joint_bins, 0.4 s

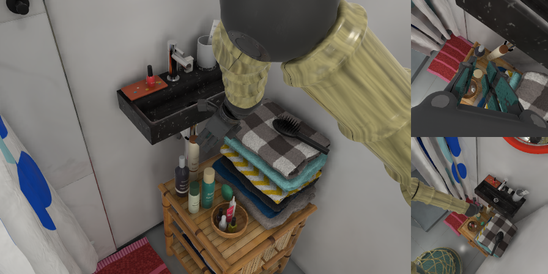R joints 133 -7 -46 130 -71 36 -100, 560 -548 875, 37 -20 -91, -48 -88 0, 23. Torso joints 567. Camera 500 157 1594, 7 -70 -71, -99 -13 4

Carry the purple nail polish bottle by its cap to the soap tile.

93 122 135 148 192 161 75 53 128
